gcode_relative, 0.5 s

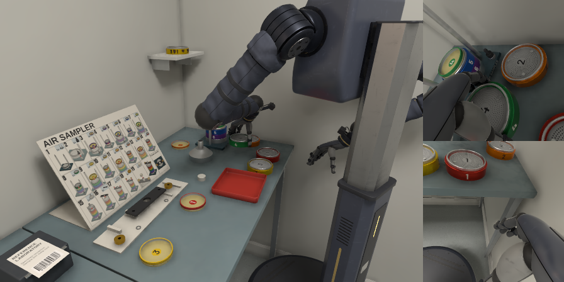R 150 -201 -13, -7 37 -93, 100 -3 -8, 96, tips 15 -12 123, 21 106 124, 4 106 125, -13 107 122, -28 104 102. L 444 -12 64, -5 1 -100, -97 22 5, 96, tips 16 2 125, 21 -110 119, 4 -114 121, -13 -112 119, -29 -108 100. Camera -404 827 572, 73 -56 -40, -61 -79 -1

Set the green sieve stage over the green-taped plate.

T2 G91 G1 X51.4 Y3.8 Z107.5 A-0.1 B-0.2 C3.2 S83.3
T2 M100 (ring) 1.1 1.3 0.3
